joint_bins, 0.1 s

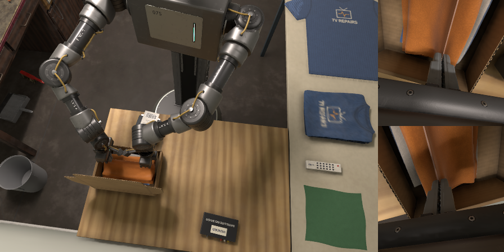R joints 80 19 -118 74 -51 -7 47, 591 -200 64, 14 3 -99, 98 17 14, 2. L joints 75 -9 -112 57 -64 -10 78, 557 -10 65, 14 2 -99, -98 -17 -14, 2. Torso joints 846. Base. Camera 815 256 1295, -37 -11 -92, -29 96 1

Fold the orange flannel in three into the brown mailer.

128 128 128 128 128 128 128 47 128 129 128 129 128 128 128 47 128 128 128 128
